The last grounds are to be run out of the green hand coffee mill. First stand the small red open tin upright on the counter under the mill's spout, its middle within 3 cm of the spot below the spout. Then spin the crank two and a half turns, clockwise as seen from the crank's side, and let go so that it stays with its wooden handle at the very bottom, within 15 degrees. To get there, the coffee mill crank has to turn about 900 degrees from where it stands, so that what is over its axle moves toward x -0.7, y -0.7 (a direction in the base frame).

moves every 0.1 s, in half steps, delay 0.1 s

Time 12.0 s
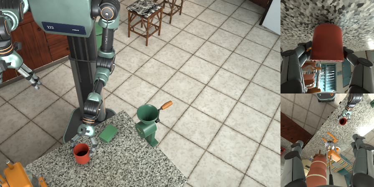C548 R395682423500600500599500488126t500425646i512574647m488574647e374650496 L441804420483569430597500477072t500546645i512456647m488457647e462757540

L560498516498464499500
L560498514500464500500
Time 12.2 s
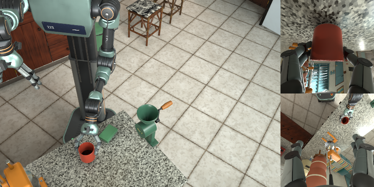C548 R395681424500600500599500488126t500425646i512574647m488574647e374650496 L448804422492569428599500489072t500546645i512456647m488457647e463757543

L560498514500464500500
L560498516501464498500
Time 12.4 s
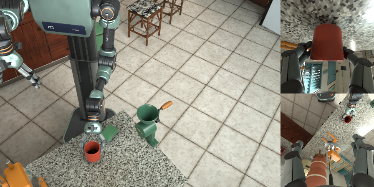C548 R395681424500600500599500488126t500425646i512574647m488574647e374650496 L455804423502569427600500503072t500546645i512456647m488457647e464758544

L558496516501464498500
L559496514500464500500
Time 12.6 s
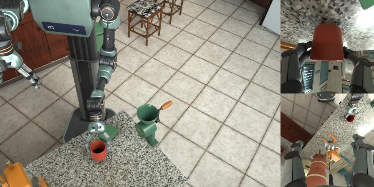C548 R395682424500600500599500488126t500425646i512574647m488574647e374650496 L462804425512569429599500517072t500546645i512456647m488457647e465758545

L560498514500464500500
L560498516500464500500
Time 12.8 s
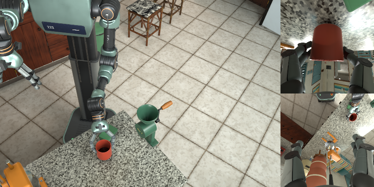C548 R395682424500600500599500488126t500425646i512574647m488574647e374650496 L469804426522569431595500530072t500546645i512456647m488457647e466758546

L560496514500464500500
L559496514500464500500
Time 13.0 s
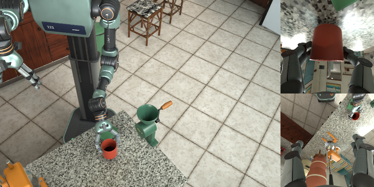C548 R395681424500600500599500488126t500425646i512574647m488574647e374650496 L476804428531569434591500542072t500546645i512456647m488457647e468758545

L560496514498464499500
L560498514500464500500
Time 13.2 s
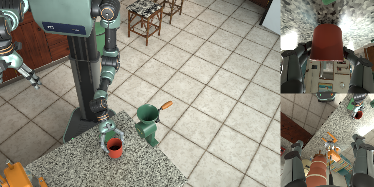C548 R395681424500600500599500488126t500425646i512574647m488574647e374650496 L482804429539569439584500554072t500546645i512456647m488457647e469758544

L559498514501464498500
L559496514501466498500
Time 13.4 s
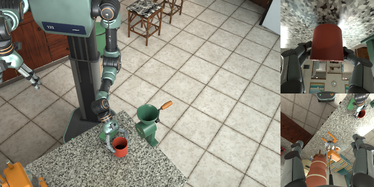C548 R395682424500600500599500488126t500425646i512574647m488574647e374650496 L490804430547569445576500565072t500546645i512456647m488457647e471758542

L559496514500466500500
L560496514500464500500
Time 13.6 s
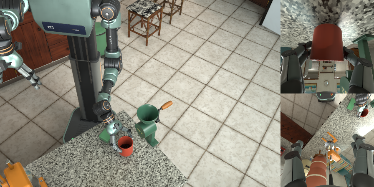C548 R395682424500600500599500488126t500425646i512574647m488574647e374650496 L496804432554569452567500575072t500546645i512456647m488457647e473757539

L560498514500464500500
L559500514500466500500
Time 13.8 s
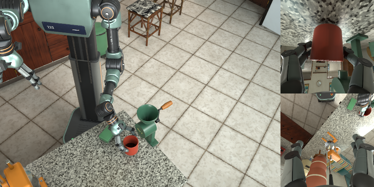C548 R395681424500600500599500488126t500425646i512574647m488574647e374650496 L503804433560569459556500583072t500546645i512456647m488457647e476756536

L551500512500470500500
L539508510500476500500
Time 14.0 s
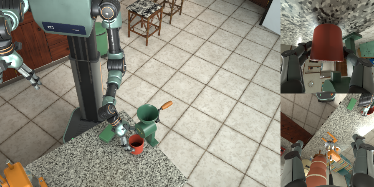C548 R395681424500600500599500488126t500425646i512574647m488574647e374650496 L510804435565569467545500589072t500546645i512456647m488457647e479755533

L523518507500486500500
L509520505500494500500
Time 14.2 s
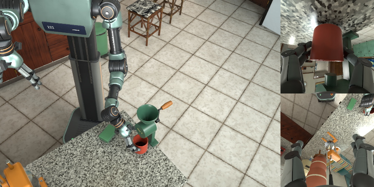C548 R395681423500600500599500488126t500425646i512574647m488574647e374650496 L515806436568569474536500593072t500546645i512456647m488457647e481754530

L501518503t500486499i500511499m500510499
Lt500495500i500504500m500504500
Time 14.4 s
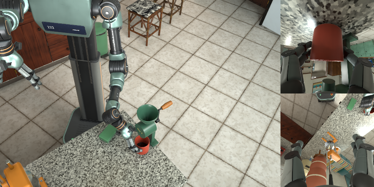C548 R395681423499600500599501488126t500425646i512574647m488574647e374650496 L516808436568569476533500594072t500546645i512456647m488457647e481754529

L497500503t500501500i500499500m500499500
Lt500502500i500498500m500498500
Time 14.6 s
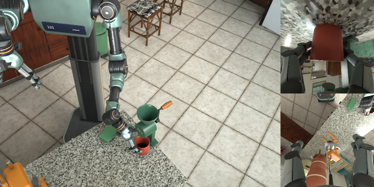C548 R395681424500600500599500488126t500425646i512574647m488574647e374650496 L516810436568569476533500594073t500546645i512456647m488457647e481754529

Lt500503500i500497500m500497500
Lt500504500i500496500m500496500
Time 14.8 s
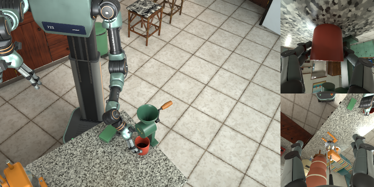C548 R395681424500600500599500488126t500425646i512574647m488574647e374650496 L516810436568569476534500594076t500547645i512454647m488455647e481754529

L497498501t500509500i500491500m500490500
Lt500507500
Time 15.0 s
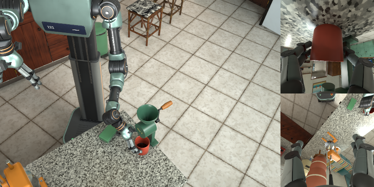C548 R395681424500600500599500488126t500425646i512574647m488574647e374650496 L516810436568569476534500594079t500549645i512453647m488454647e481754529

Lm500494500
hold
